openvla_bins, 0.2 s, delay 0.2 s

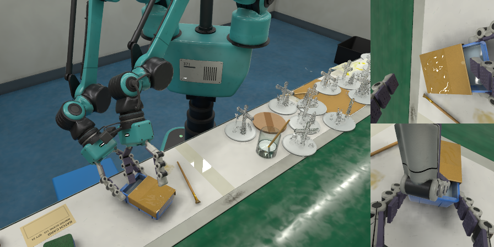R -151 171 825, 65 76 4, -55 51 -66, 77. L -99 156 757, 20 98 7, -72 10 68, 116. Camera 679, 1 -79 -62

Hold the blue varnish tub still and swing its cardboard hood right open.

128 128 128 128 128 128 158 131 134 130 128 128 128 255
